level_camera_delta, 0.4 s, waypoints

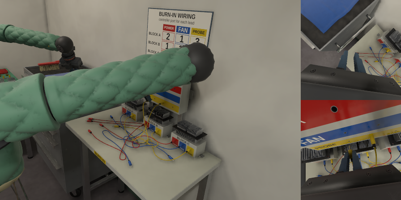R 18 468 1121, 42 82 39, 68 0 -73, 11. L -416 387 1228, 9 91 41, 98 0 -22, 20. Base. Camera 1476, 2 39 92, 100 -6 0

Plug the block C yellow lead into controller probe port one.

R513500509500500500489 L500500500 B500500500
